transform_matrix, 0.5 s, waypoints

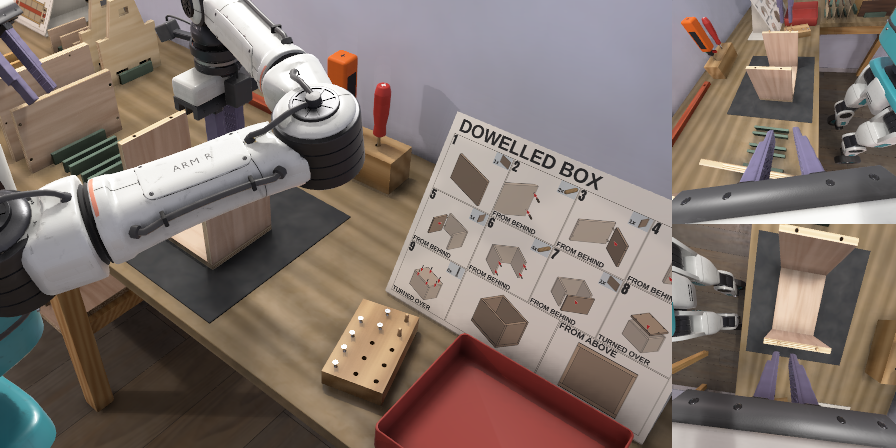R 450 -157 192, 0 -1 -100, 99 -12 0, 18. L 453 267 183, 8 -64 -77, -99 -13 0, 34. Base. Camera -192 -743 812, 65 40 -65, 54 -84 1
right matrix: 0.124 0.992 -0.001 0.450 0.992 -0.124 -0.005 -0.157 -0.005 -0.001 -1.000 0.192; gripper: 0.018
left matrix: 0.099 -0.992 0.079 0.453 -0.762 -0.127 -0.635 0.267 0.640 0.003 -0.768 0.183; gripper: 0.034
base: 0.000 0.000 0.000

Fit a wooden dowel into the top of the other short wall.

right matrix: 0.138 0.990 0.004 0.440 0.990 -0.138 -0.002 -0.340 -0.001 0.004 -1.000 0.134
left matrix: 0.099 -0.992 0.079 0.453 -0.763 -0.127 -0.634 0.266 0.639 0.002 -0.769 0.184
